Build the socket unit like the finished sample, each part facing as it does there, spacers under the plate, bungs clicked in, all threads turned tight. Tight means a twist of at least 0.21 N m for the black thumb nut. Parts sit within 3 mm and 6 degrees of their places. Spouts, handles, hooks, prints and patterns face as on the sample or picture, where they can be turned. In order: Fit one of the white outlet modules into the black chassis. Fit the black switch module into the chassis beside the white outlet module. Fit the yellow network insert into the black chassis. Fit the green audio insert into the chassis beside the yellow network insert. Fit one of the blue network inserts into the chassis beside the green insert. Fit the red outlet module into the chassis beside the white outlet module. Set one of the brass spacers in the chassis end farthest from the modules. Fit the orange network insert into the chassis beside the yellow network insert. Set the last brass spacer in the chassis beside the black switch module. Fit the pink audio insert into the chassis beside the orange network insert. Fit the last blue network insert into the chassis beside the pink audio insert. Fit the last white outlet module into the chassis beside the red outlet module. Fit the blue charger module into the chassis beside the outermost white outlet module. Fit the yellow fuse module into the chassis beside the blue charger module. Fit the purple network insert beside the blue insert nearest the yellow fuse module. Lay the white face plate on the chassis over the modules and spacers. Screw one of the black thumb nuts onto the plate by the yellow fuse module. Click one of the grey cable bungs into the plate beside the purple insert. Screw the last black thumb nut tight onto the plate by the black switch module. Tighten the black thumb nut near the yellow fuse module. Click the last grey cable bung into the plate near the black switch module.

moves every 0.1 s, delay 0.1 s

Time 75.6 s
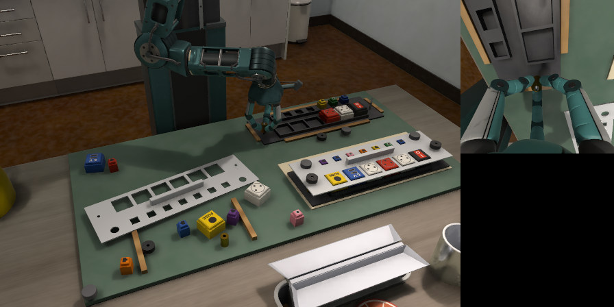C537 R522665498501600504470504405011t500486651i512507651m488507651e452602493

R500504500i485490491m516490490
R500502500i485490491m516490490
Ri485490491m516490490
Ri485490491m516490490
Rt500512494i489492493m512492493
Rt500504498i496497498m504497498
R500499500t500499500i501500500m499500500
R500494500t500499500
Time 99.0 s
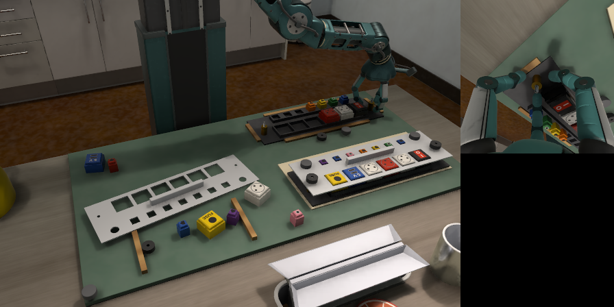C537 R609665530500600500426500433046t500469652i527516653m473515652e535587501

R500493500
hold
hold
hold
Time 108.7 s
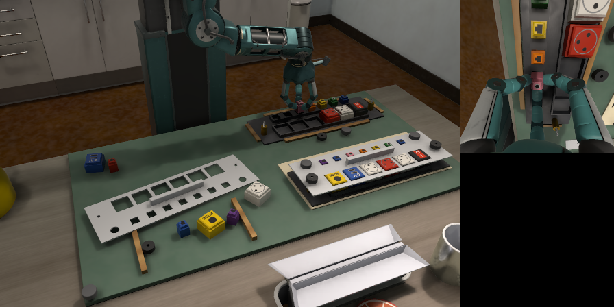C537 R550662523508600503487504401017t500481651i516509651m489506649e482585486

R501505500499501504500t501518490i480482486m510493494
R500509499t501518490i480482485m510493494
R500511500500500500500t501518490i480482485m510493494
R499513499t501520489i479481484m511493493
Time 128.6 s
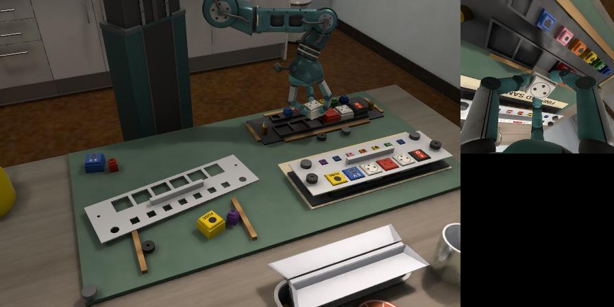C537 R557653505524597498590478537041t500478649i528516651m473516651e493584513

R507517507502501512500i466484481m533484481
R503514502501500510500i466484481m533484481
R501510500501500507500i466484481m533484481
R500506500501500506500i466484481m534484481
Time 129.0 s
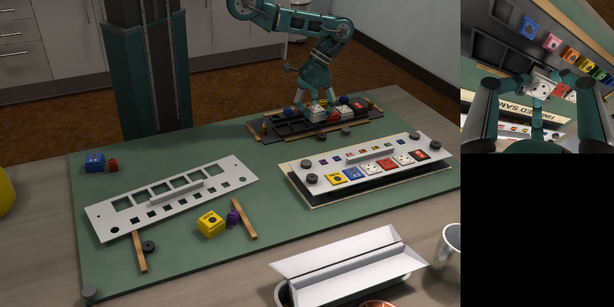C537 R560660508510600500593491535041t500478649i528516651m473516651e507579514

R500504500500500504500i466484481m534484481
R500503500500500503500i466484481m534484481
R500502500500500502500i466484481m534485481
Ri466485481m534485481
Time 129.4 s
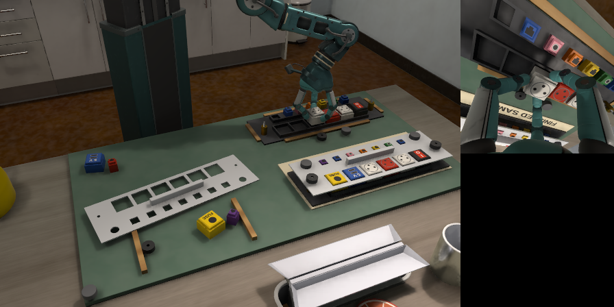C537 R559662509504600501593496535041t500478649i528516651m473516651e513576513

Ri466485481m534485481
Ri466485481m534485481
Ri465485481m534485481
Rt500514494i465485481m534485481
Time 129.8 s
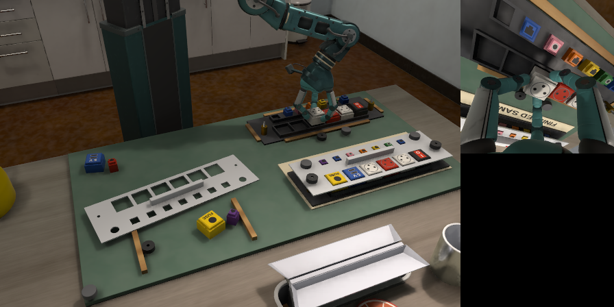C537 R560662509504600501594496535041t500478649i528516651m473516651e514576513

Ri465485481m534485481
Ri465485481m534485481
Ri465485481m534485481
R500501500i465485481m534485481
R500503500501500500500i465485481m534485481
R500506500i465485481m535485481
R500508500i465485481m535485481
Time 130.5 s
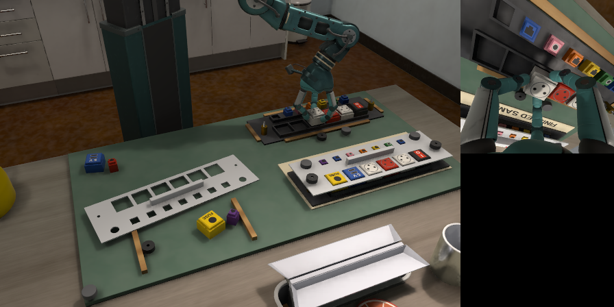C537 R560662509503600501594496535041t500477649i528516651m473516651e514576513

R500511500i465485481m535485481
R500514500t500513494i465485481m535485481
R500512500i465485481m535485481
Ri465485481m534486481
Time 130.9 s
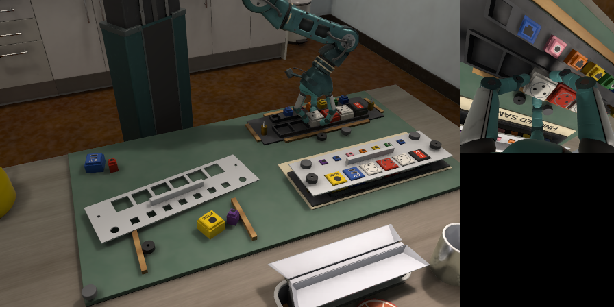C537 R560665509504600502594496535041t500477649i528516651m473516651e517574513

R500507500500500500500t500516492i468482483m531482483
hold
hold
R500504500t500512495i475486489m524486489
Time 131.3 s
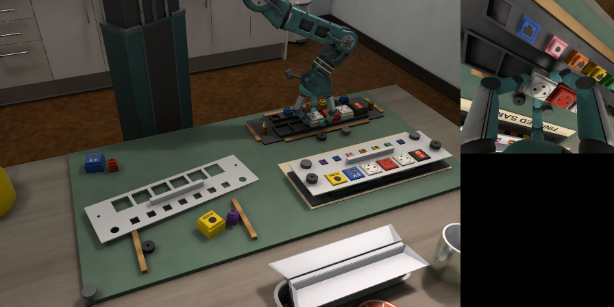C537 R560666509504600502594495535040t500478649i528516651m473516651e517574513

R500500500t500504498i491495497m509495497
R500497500t500499500i500500501m500500501
R500494499t500499500i501500500m499500500
R499486499500500498500t500498500i501500500m499500500
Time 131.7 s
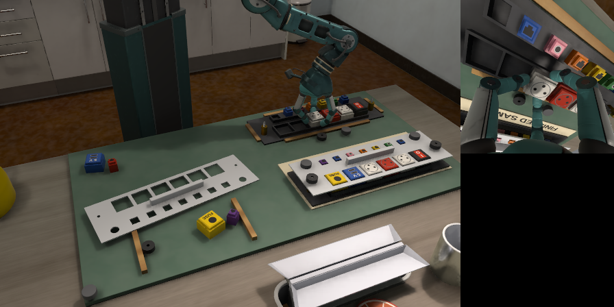C537 R560665509504600502594496535043t500477649i529517652m472516652e516575513

R496481497500502496500t500498500i501500499m499501499
R483485487499508491500t500492501i504502500m496503500
R469493476499515487500t500484502i509505500m490506500
R455498466500522488500t500485503m492505501
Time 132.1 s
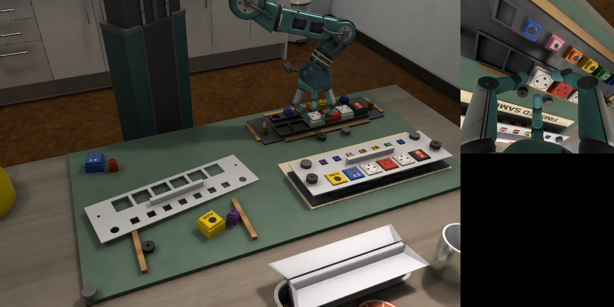C537 R558659506510599501594490531048t500473650i531518652m470517652e506580512

R448499459501526491500t500489502i505503501
R444500457500528495500t500495501i502501500
R443501458499528497500t500497500
R443501460499528500500
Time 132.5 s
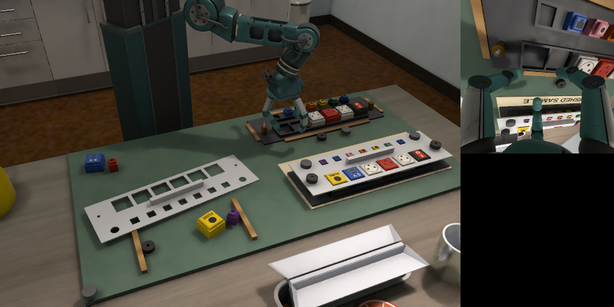C537 R538658491523597495597477498070t500458652i539522652m462522653e480585511

R443501461500529501500
R442500463499529502500
R439501466499529503500
R437501469499529504500
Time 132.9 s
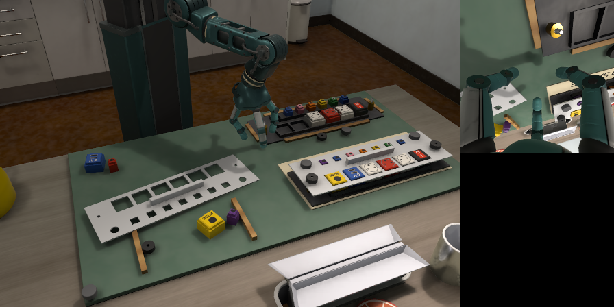C537 R514659475520597487589477460072t500456652i539522652m462522653e469585518

R436501472499529504500
R435500476500528505500
R433500480501529505500
R432500484501529505500
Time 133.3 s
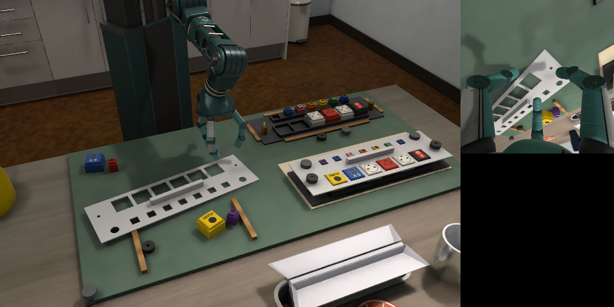C537 R485658463507598481564481425072t500456652i539522652m462522653e473585522

R431501488501529504500
R430501492502528503500
R429501495502529503500
R430500497502528502500
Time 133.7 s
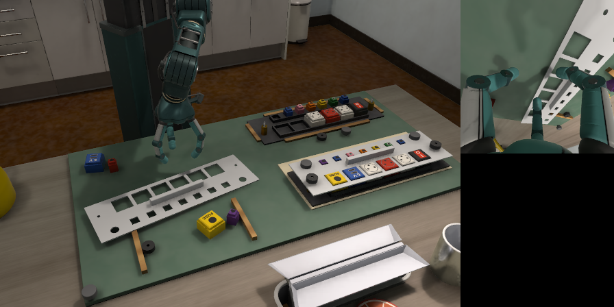C537 R460659459497598482534484407072t500456652i539522652m462522653e475585518

R429500499503528501500
R429500501503528500500
R429500503503528499500
R435500503504526496500
